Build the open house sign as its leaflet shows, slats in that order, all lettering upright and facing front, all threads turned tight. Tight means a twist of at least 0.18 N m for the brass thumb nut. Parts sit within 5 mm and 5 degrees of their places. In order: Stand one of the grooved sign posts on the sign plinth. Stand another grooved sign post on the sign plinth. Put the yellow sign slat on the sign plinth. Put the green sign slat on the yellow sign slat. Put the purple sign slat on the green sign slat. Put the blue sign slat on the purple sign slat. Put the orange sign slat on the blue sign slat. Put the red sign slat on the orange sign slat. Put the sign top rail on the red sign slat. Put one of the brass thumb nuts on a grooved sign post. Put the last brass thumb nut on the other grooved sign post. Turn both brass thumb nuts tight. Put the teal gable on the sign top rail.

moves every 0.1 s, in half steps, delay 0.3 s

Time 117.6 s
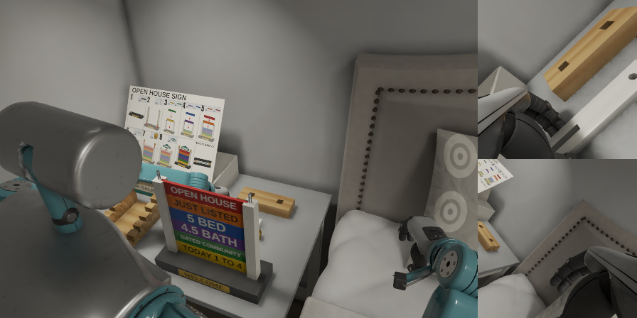C533 R577644379505593537513463592049t515515624i524578625m507578626e536654300 L472719498500600500458500409029t515476624i524431625m507432625e395641462

L500426500e485460515
L500438500e490464513
L500466500
hold
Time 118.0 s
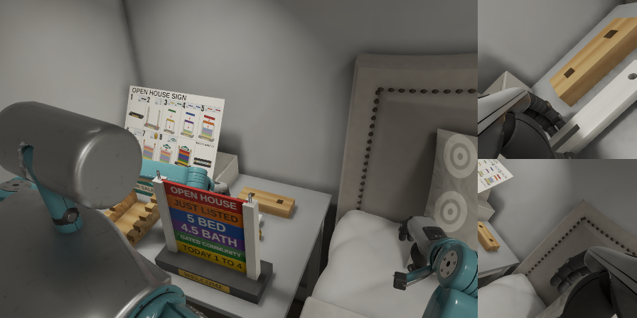C533 R577644379505593537513463592049t515515624i524578625m507578626e536654300 L472710498501600500458500409029t515475624i524432625m506432625e392636464

hold
L499456483
L496412465
L493390457e475448513
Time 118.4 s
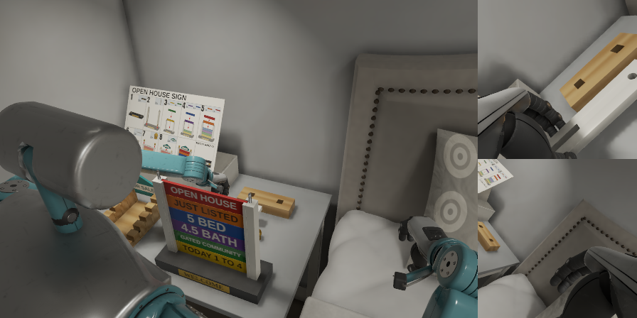C533 R577644379505593537513463592049t515515624i524578625m507578626e536654300 L472704498500600500458500409029t515475624i524432625m506432625e392634465

L494392455e482446510
L494392455e488448507
L494392455e491450504
L494392455e494450502
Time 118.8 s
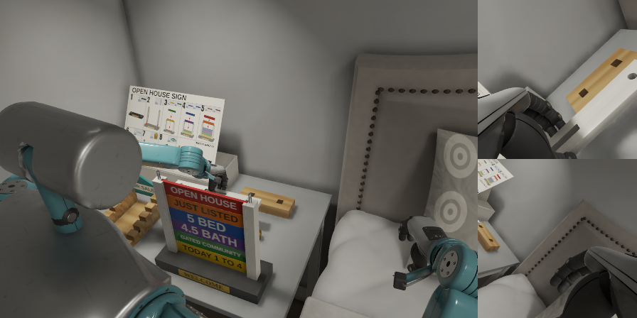C533 R577644379505593537513463592049t515515624i524578625m507578626e536654300 L471689492501600500458501409029t515475624i524432625m506432625e388627467

L494392455500502500500e498448501
L495394452
L495396448
L496404434t501480494
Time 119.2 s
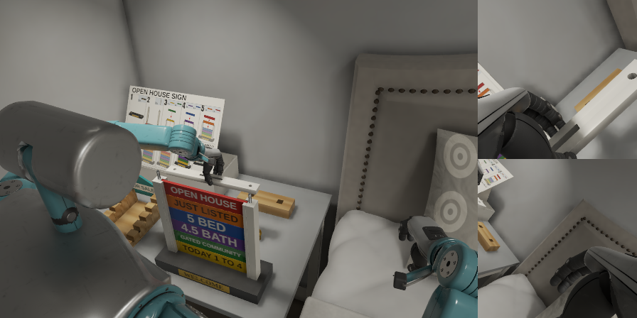C533 R577643379505593537513463592049t515515624i524578625m507578626e536654300 L470667483501600500458501409029t515475624i524432625m506432625e386617468

L499416420
L500430409501502502500e532450489
L501442400e541450485
Re500500500 L502452393e543434478
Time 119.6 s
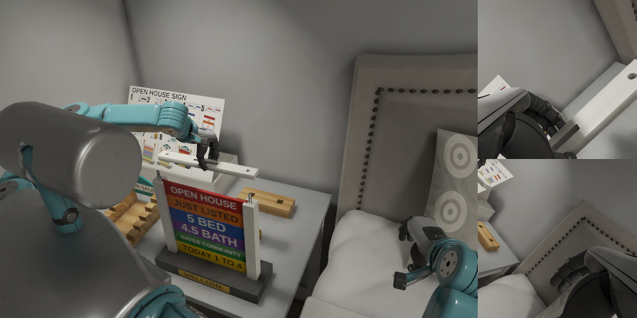C533 R577644379505593537513463592049t515515624i524578625m507578626e536654300 L469645472501600500457501410029t515475624i524432625m506432625e387607467

L502464393498502501500e539420468
L503484410e531422465
L502502432e530452472
L500508463e518480486
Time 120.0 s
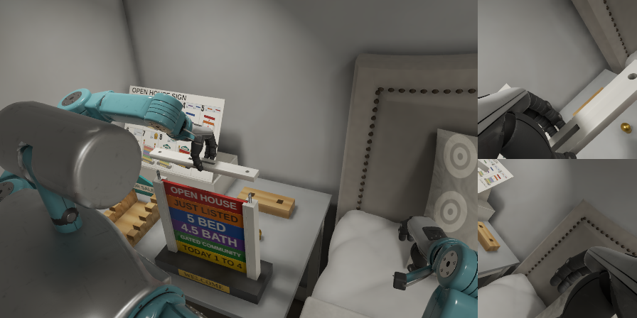C533 R577644379505593537513463592049t515515624i524578625m507578626e536654300 L469633451501600501456501410029t515475624i524432625m506432625e395596464

Le505494496
L500500500500500500500
hold
hold
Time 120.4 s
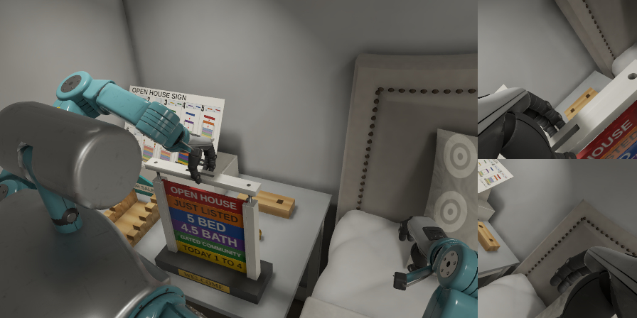C533 R577644379505593537513463592049t515515624i524578625m507578626e536654300 L470632436501600501456501410029t515475624i524432625m506432625e400585459

hold
hold
L500498500
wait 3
L503502501
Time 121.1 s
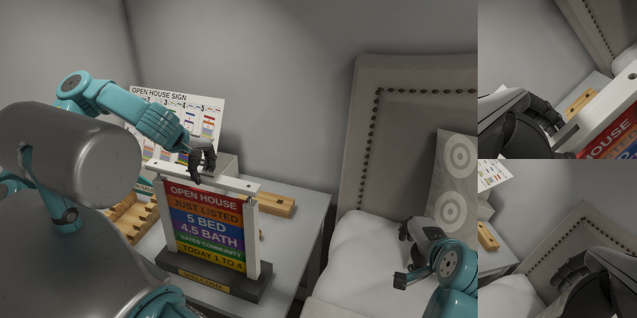C533 R577644379505593537513463592049t515515624i524578625m507578626e536654300 L470632436501600501456501410029t515475624i524432625m506432625e400584459

L503508501500498500500
L502516499
L500520500
L500514500
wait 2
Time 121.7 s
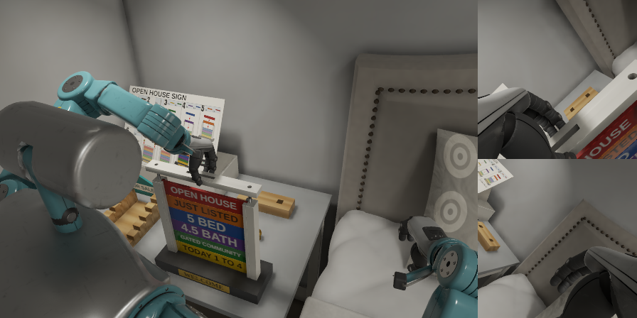C533 R577644379505593537513463592049t515515624i524578625m507578626e536654300 L470633437501600501456501410029t515475624i524432625m506432625e401585459

hold
L500510500
L500522500
L500528500
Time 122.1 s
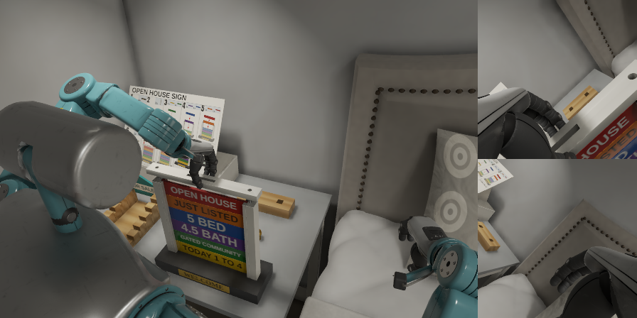C533 R577644379505593537513463592049t515515624i524578625m507578626e536654300 L470635437501600501456501410029t515475624i524432625m506432625e401586459

L499526498t500485496i499508498m500508497
L499518498t500495499i500503499m500503499
Lt500501500i500499500m500499500
Lt500501500i500498500
